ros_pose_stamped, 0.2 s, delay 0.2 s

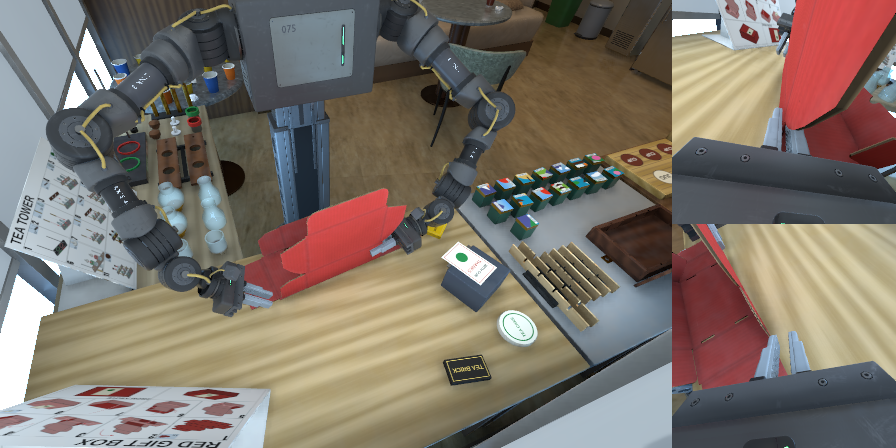R 570 -277 54, 18 74 -65, 97 -23 0, 15. L 515 28 50, 10 -97 -24, -99 -10 0, 7. Base. Camera 1017 -266 787, -63 23 -74, 34 94 1
right_pose: {position: {x: 0.5704, y: -0.2769, z: 0.0543}, orientation: {x: -0.712, y: -0.562, z: -0.331, w: 0.259}}
right_gripper: {position: 0.0146}
left_pose: {position: {x: 0.5151, y: 0.0276, z: 0.0497}, orientation: {x: 0.585, y: -0.527, z: 0.458, w: 0.412}}
left_gripper: {position: 0.0072}
base: {forward: 0.0000, left: 0.0000, turn_left: 0.000}

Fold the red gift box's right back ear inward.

right_pose: {position: {x: 0.5686, y: -0.2361, z: 0.0546}, orientation: {x: -0.712, y: -0.563, z: -0.331, w: 0.258}}
right_gripper: {position: 0.0326}
left_pose: {position: {x: 0.5157, y: 0.0283, z: 0.0488}, orientation: {x: 0.586, y: -0.529, z: 0.458, w: 0.409}}
left_gripper: {position: 0.0000}
base: {forward: 0.0001, left: 0.0000, turn_left: 0.000}
